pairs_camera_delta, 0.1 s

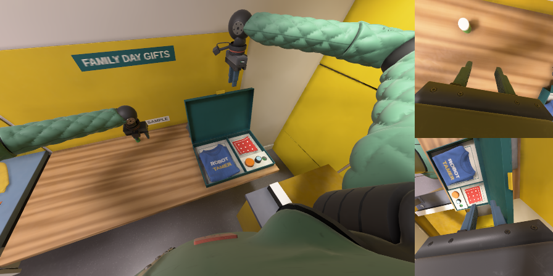R 118 -265 653, 0 67 75, -31 -71 63, 30. L -382 -4 813, -6 48 87, 97 -18 17, 52. Base. Head -18 48. Camera 723, 0 -66 -75

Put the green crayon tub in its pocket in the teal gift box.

R: position x=+0 y=+0 z=+0 grip=+1 | L: position x=-37 y=-11 z=+17 rotation rx=+0.6 ry=-1.8 rz=-2.1 | base forward=+0 left=+0 turn_left=+0.0
